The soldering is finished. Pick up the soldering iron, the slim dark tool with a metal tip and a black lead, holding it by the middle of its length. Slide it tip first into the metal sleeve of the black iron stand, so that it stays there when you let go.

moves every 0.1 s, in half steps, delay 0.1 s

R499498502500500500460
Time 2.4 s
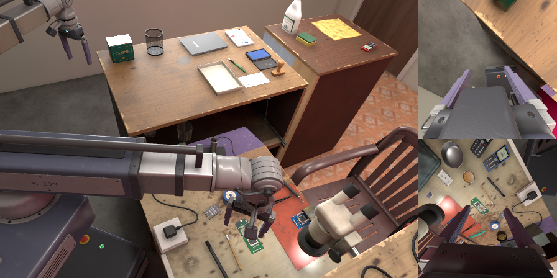C549 R537675325500600500406500534080e512612325 L385675497500600500594500466080e376612474

R500498504500498500460 L498498499
R500498512500498500460 L497498498
R498498525500494500463 L496498495
R497498538500490500500 L497500491
R497498548497486501500 L494500487
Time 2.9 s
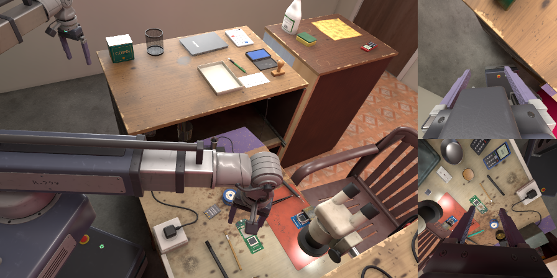C549 R537675329500600500404500530047e513612329 L385675496500600500594500466080e376612473

R496498550493482500500 L492500483
R499496547487478499500 L491498480
R500494540481474497500 L491498477
R513492535474472495500 L491498477
R530488531472470496500 L491498477
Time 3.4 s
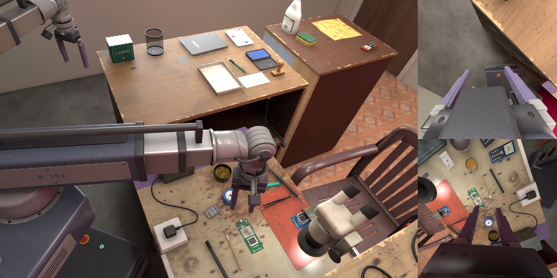C549 R538674340502599486401504510037e512612345 L383675491500600500594500466080e374612467

R552484534470470495500 L491498480
R570480543468470494500 L491498477
R582476553468470494500 L491498477
R587472561468470494500 L491498477
R586468570467470493500 L491498480
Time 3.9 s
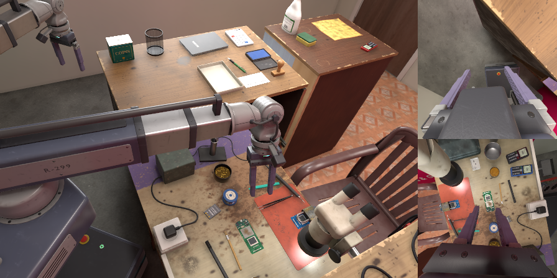C549 R556670352513591462402506482037e524612367 L381675485500600500594500466080e372612462

R585464579468470491500 L491498477
R580460587468472491500 L491498477
R575456594469472489500 L491498477
R574454600469472489500 L491498480
R570452602469472489500 L491498480
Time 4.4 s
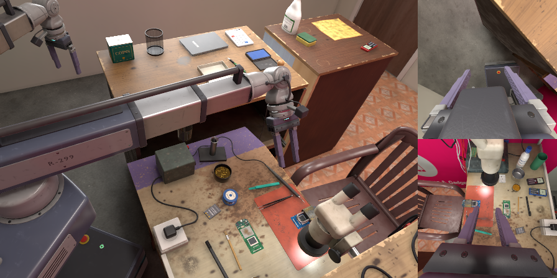C549 R577660374532576443410505456037e535612397 L379675480500600500594500466080e370612456

R564454601473476490500 L491498480
R554456594475480491500 L492498483
R542464572481486493500 L493498488
R529474552487490494500 L495498492
R515484529493494496500
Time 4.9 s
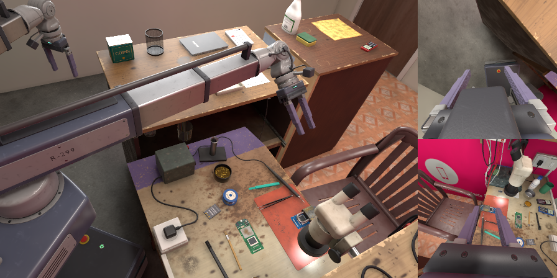C549 R590651395546561436418500442037e541612420 L377675476500600500594500466080e369612453

L499498497
hold
hold
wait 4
R498496496 L497498501
hold
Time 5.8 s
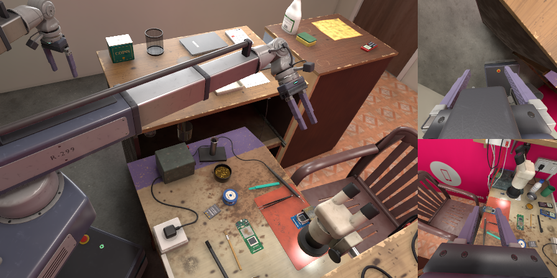C549 R590650396547560436419500441037e541612422 L377675476500600500594500466080e369612452

R498496499 L498498499
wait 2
R498498499
R498502499 L498504499
R498510499e500514500 L498512499e500514500
R498522499e500524500 L497522501e499524502
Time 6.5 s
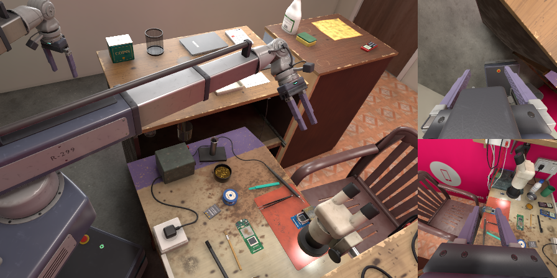C549 R590651396547560435419500441037e541613421 L377676476500600500594500466080e369613452

R499532502e500534500 L499532502e499534502
R500540500e500540500 L500542500e500540500
R498548499e501546498 L500550500e500546500
R498554499e500548496 L498556499e500548500
R497556501e502546497 L498558499e500546500
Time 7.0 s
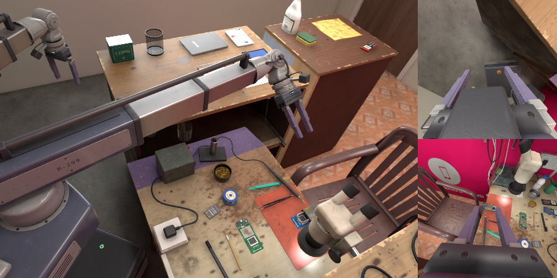C549 R590661396547561436419500441037e541621421 L377685476500600500594500466080e369621452

R499554502e501546498 L498558499e500546500
R498554499e501546498 L498560499e500546500
R498552499e501548498 L498560499e500548500
R498550499e498546499 L498558499e499546502
R499548502e500548500 L499558502e501548503
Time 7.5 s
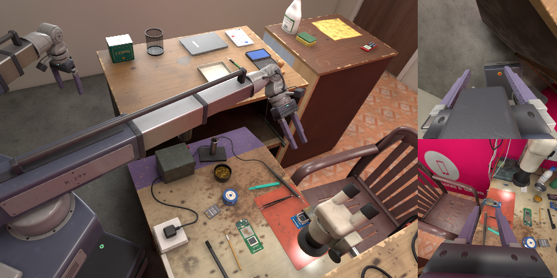C549 R590675396546562436419500441037e541636421 L377699476500600500594500466080e369636452

R499550502e500548500 L499558502e501548503
R498550499e500546500 L500558500e500546500
R498550499e499546497 L498558499e500546500
R498550499e501546498 L498558499e500546500
R500552500e501548498 L498560499e500548500
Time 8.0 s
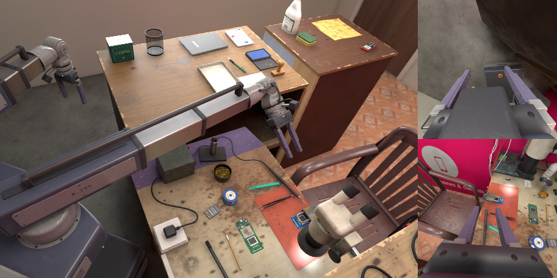C549 R590686396546562436419500441037e541646421 L377710476500600500594500466080e369646452

R498552499e501546498 L500560500e500546500
R498548499e500546500 L500558500e500546500
R497550501e500548500 L498560499e500548500
R499550502e500548500 L498560499e500548500
R500550500e500548500 L498558499e500548500
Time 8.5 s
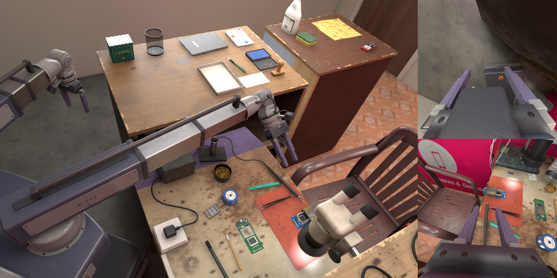C549 R590700396546562436419500441037e541661421 L377724476500600500594500466080e369661452

R498550499e500546500 L499558502e501546503
R498550499e499548497 L500558500e499548502
R498550499e500548500 L500558500e500548500
R500546500e499548502 L498554499e500548500
R500538500e498548503 L498546499e500548500
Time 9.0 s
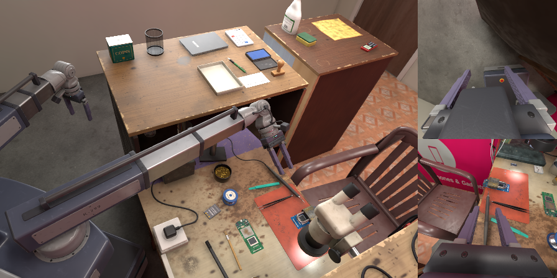C549 R590711396546561436419500441037e541671421 L377735476500600500594500466080e369671452

R497528501e498536503 L498534499e500536500
R498516499e497520501 L500518500e500520500
hold
hold
hold
R499502497502500501500
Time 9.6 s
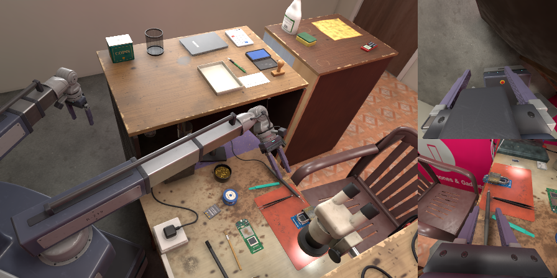C549 R590717396547560435419500441037e541679421 L377741476500600500594500466080e369679452

R502508494505500503500
R504516491508498505500
R505520489510498506500
R506522487511500509500
R508522488511500509500
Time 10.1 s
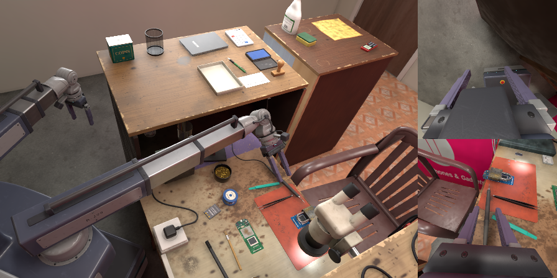C549 R591720394545566440420500441037e542679418 L377741476500600500594500466080e369679452

R506520490512500508500
R504518493510500506500
R502512494508500505500
R500506496505500503500
R498502499
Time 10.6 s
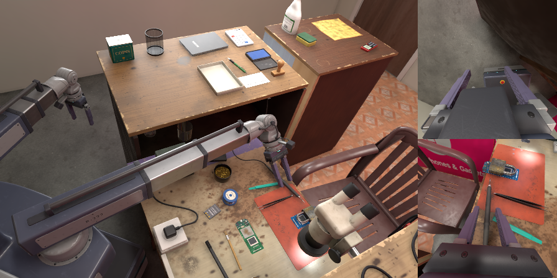C549 R593725392540574446420500441037e547679412 L377741476500600500594500466080e369679452

hold
hold
R500498500500500500462
hold
hold
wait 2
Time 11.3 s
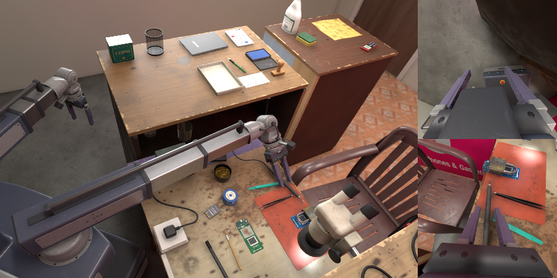C549 R593725392540574446419500441023e547679412 L377741476500600500594500466080e369679452

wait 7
R497498501
hold
hold
R499494502 L497496501
R500486500e501490503 L497488501e499490502
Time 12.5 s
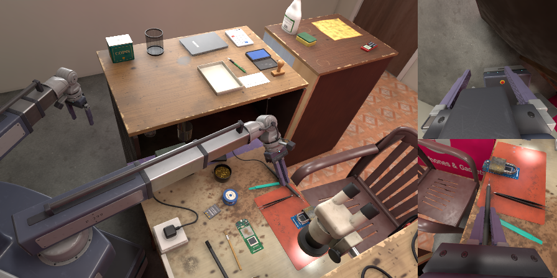C549 R593725392540574446419500441012e547679412 L377741476500600500594500466080e369679452

R500474500e502478501 L498476499e500478500
R498462499e500466500 L500464500e500466500
R498450499e499458502 L500452500e502458501
R498442499e497454505 L500442500e500454500
R498436499e496452507 L498436499e500452500
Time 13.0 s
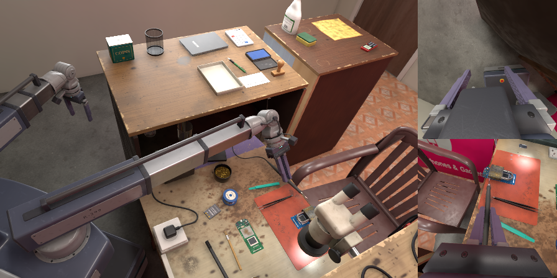C549 R593716392540574446419500441012e547670413 L377733476500600500594500466080e369670452

R498440499e498452503 L498438499e500452500
R500442500e501454503 L498438499e500454500
R500444500e501452503 L500438500e500452500
R500440500e499452502 L500436500e499452502
R497442501e499452502 L499438502e499452502
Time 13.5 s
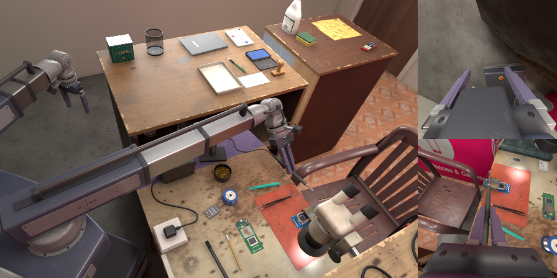C549 R593703392541573445419500441012e546657413 L377720476500600500594500466080e369657452

R497444501e499452502 L498438499e500452500
R498444499e500452500 L498438499e500452500
R498442499e500452500 L498438499e500452500
R498444499e500454500 L497438501e499454502
R500442500e499452502 L497438501e499452502
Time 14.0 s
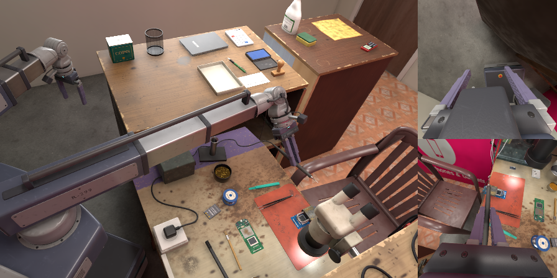C549 R593692392541573445419500441012e546647413 L377709476500600500594500466080e369647452

R500442500e502452501 L500438500e500452500
R498446499e500454500 L500440500e502454501
R498452499e502452497 L500446500e500452500
R498464499e503460495 L498458499e500460500
R500478500e503478499 L498476499e500478500
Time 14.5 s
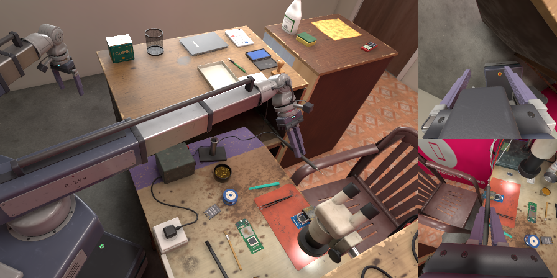C549 R593679392540574446419500441012e547633412 L377695476500600500594500466080e369633452

hold
hold
R497498501
hold
hold
R496496502501500498500
